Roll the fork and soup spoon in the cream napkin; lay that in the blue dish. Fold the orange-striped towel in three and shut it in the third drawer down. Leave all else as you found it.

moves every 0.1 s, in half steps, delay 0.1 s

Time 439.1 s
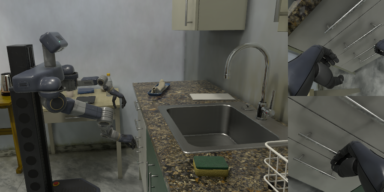C516 R473703640529593523594468512000t515543624i521553626m504551625r488551622l473554610e449616563 L452644680500600500401500487038t515479624i521426626m504426625r488426622l473425609e352600704

R437430452493502512500t500483500i500515501m500519502r500515501l499514500e536456468 L498498498
R437430454493502512500t500484500i500515500m500515500r500510500l500512500e530458470
R442434457493502510500m500510500r500509500l501508500
R464458472494500506500l501506499
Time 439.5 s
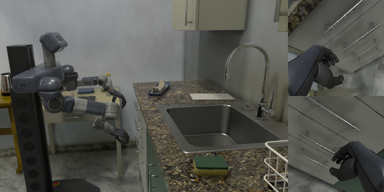C516 R460688630521596519596476512025t515527624i521567626m504568625r487565622l472567610e455607556 L452643680500600500401500487038t515479624i521426626m504426625r488426622l473425609e352600704

Rt500498500i500501500m500501500
R496498498500500502500
hold
hold
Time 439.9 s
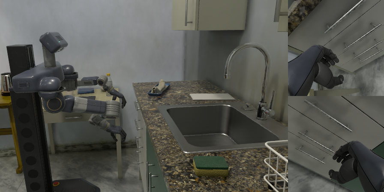C516 R457685627519597517597479513030t515524624i521569625m504569625r487570622l473572609e456606555 L452644680500600500401500487038t515479624i521426626m504426625r488426622l473425609e352600704

hold
hold
hold
hold
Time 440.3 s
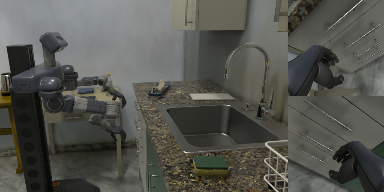C516 R457685627519597517597479513030t515524624i521569625m504569625r487570622l473572609e456606555 L452644680500600500401500487038t515479624i521426626m504426625r488426622l473425609e352600704

hold
hold
hold
hold
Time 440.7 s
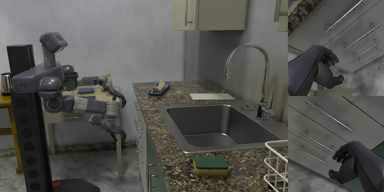C516 R457685627519597517597479513030t515524624i521569625m504569625r487570622l473572609e456606555 L452644680500600500401500487038t515479624i521426626m504426625r488426622l473425609e352600704

done
